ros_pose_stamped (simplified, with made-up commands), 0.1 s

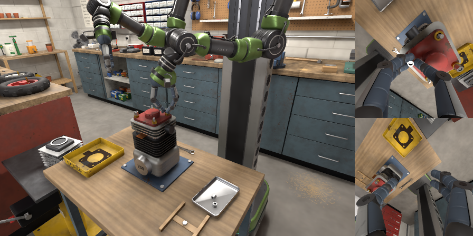R 535 -335 385, 0 0 -100, -59 -81 0, 70, tips 0 -45 145, 12 43 147, -12 43 146. L 517 -64 257, 1 0 -100, 72 -70 1, 3, tips 0 8 146, 12 -8 147, -12 -17 147. Base. Camera 1027 395 549, -70 -56 -44, -61 79 -4
right_pose: {position: {x: 0.5349, y: -0.3348, z: 0.3846}, orientation: {x: -0.950, y: 0.312, z: -0.001, w: 0.001}}
right_gripper: {position: 0.0702}
right_thumb: {thumb_x: 0.0000, thumb_y: -0.0447, thumb_z: 0.1453}
right_index: {index_x: 0.0115, index_y: 0.0428, index_z: 0.1468}
right_middle: {middle_x: -0.0115, middle_y: 0.0426, middle_z: 0.1465}
left_pose: {position: {x: 0.5170, y: -0.0636, z: 0.2568}, orientation: {x: 0.921, y: 0.390, z: 0.005, w: 0.001}}
left_gripper: {position: 0.0032}
left_thumb: {thumb_x: 0.0000, thumb_y: 0.0078, thumb_z: 0.1457}
left_index: {index_x: 0.0115, index_y: -0.0077, index_z: 0.1472}
left_middle: {middle_x: -0.0115, middle_y: -0.0172, middle_z: 0.1469}
base: {forward: 0.0000, left: 0.0000, turn_left: 0.000}

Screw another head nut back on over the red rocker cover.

right_pose: {position: {x: 0.5350, y: -0.3346, z: 0.3845}, orientation: {x: -0.950, y: 0.312, z: -0.001, w: 0.001}}
right_gripper: {position: 0.0704}
right_thumb: {thumb_x: 0.0000, thumb_y: -0.0448, thumb_z: 0.1453}
right_index: {index_x: 0.0115, index_y: 0.0431, index_z: 0.1469}
right_middle: {middle_x: -0.0115, middle_y: 0.0429, middle_z: 0.1465}
left_pose: {position: {x: 0.5153, y: -0.0642, z: 0.2561}, orientation: {x: 0.984, y: 0.177, z: 0.023, w: -0.004}}
left_gripper: {position: 0.0000}
left_thumb: {thumb_x: 0.0000, thumb_y: 0.0038, thumb_z: 0.1427}
left_index: {index_x: 0.0115, index_y: -0.0047, index_z: 0.1452}
left_middle: {middle_x: -0.0115, middle_y: -0.0102, middle_z: 0.1449}
base: {forward: 0.0000, left: -0.0001, turn_left: 0.000}
